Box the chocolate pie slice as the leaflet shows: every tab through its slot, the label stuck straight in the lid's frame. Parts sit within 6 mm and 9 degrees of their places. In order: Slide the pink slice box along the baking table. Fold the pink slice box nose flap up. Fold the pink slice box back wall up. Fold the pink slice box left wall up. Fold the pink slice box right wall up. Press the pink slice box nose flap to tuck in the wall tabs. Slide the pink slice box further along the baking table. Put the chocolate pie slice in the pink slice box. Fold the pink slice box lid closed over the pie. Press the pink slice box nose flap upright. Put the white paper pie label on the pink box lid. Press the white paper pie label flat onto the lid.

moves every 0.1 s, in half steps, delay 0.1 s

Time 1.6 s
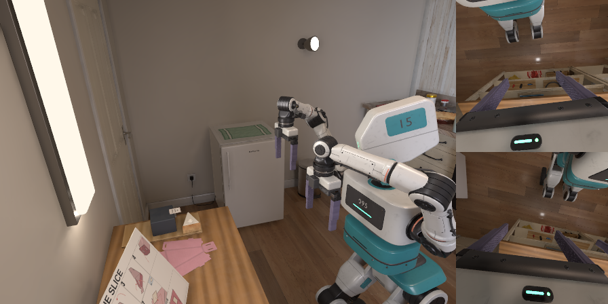C522 R555637549500600500529500404128e601602599 L571654467500600500529500404128e624601416

hold
R500496500 L500496500
R500488500e500488500 L500488500e500488500
R500476500e500474500 L500476500e500474500
R500466500e500464500 L500466500e500464500
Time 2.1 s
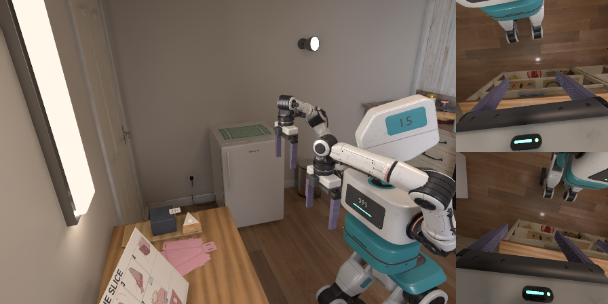C522 R555635549500600500529500404128e601601599 L571652467500600500529500404128e624600416

R500458500e499460499 L500456500e500460500
R500448500e500456494 L500448500e500458503
R500452500e500456497 L500452500e500458503
R500458500e500458500 L500460500e500458500
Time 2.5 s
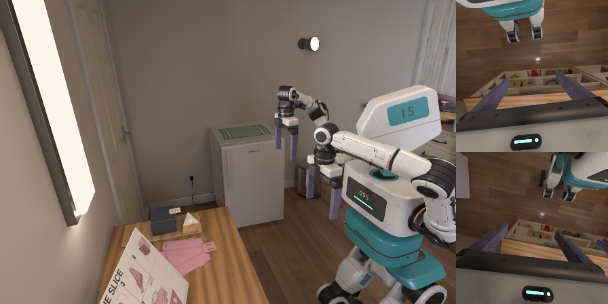C522 R555625549500600500529500404128e601592598 L570642467500600500529500404128e624591416

R500462500e499460501 L500462500e500458500
R500460500e500460500 L500460500e500460500
R500458500e500460500 L500458500e500460500
R500460500e500460500 L500462500e499460499
